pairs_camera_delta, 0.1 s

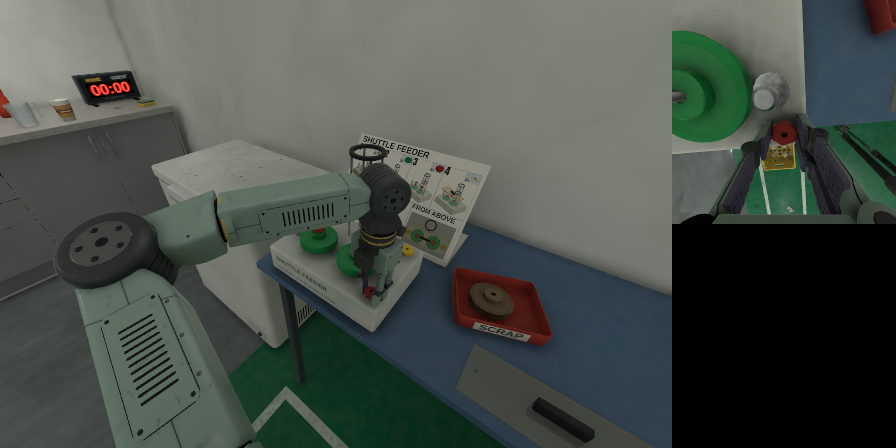R 76 142 576, 0 80 60, 71 42 -56, 29. Base. Camera 515, 0 -80 -59

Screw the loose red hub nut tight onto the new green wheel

position x=+0 y=-2 z=-2 grip=-13 | base forward=+0 left=+0 turn_left=+0.0
